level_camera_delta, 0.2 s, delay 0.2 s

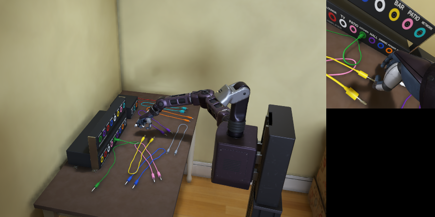R -103 998 1556, -7 98 -20, -95 0 30, 14, tips 14 21 90, 14 58 91, 5 37 62, -8 34 56, -18 33 50. Base. Camera 1054, 1 48 88, 100 -1 0

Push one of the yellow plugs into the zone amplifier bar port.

R496538468501498499501t501499500i500500500m500500500l500500500 B500500500
